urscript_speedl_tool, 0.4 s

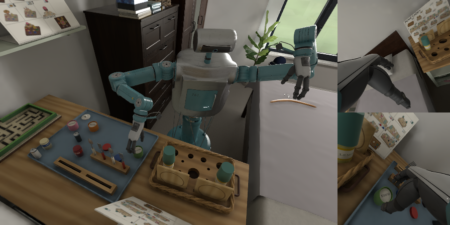R -131 692 525, 0 100 0, -43 0 -90, 68, tips 15 5 124, 21 88 125, 4 88 125. L 556 384 623, 0 100 0, 3 0 100, 96, tips 15 12 123, 21 -106 124, 4 -106 125. Base. Camera 778, 3 66 75, 100 -4 0

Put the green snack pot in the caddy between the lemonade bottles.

speedl(in_tool([-0.002, 0.000, 0.040, 0.00, 0.00, 0.00]), a=5) # right
rq_move(110) # right
set_thumb([0.000, 0.012, 0.000]) # right
set_index([0.000, -0.016, 0.000]) # right
set_middle([0.000, -0.012, 0.000]) # right
speedl(in_tool([0.000, 0.000, 0.000, 0.00, 0.00, 0.00]), a=5) # left
rq_move(0) # left
set_thumb([0.000, 0.000, 0.000]) # left
set_index([0.000, 0.000, 0.000]) # left
set_middle([0.000, 0.000, 0.000]) # left
set_base([0.000, 0.000, 0.000])
